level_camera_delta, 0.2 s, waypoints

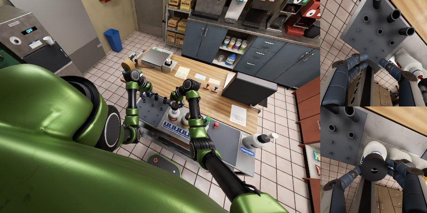R 115 701 420, 2 100 0, 100 -2 -4, 50, tips 0 -34 145, 12 33 146, -12 34 147. L -99 689 491, 0 100 0, 99 0 13, 24, tips 0 22 145, 12 -19 147, -12 -21 147. Base. Camera 933, 0 86 51, 100 0 0

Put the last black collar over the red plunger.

R501517500500500501486t500516496i500487498m500487498 L501500500500500500501i500500500m500500500 B500500500
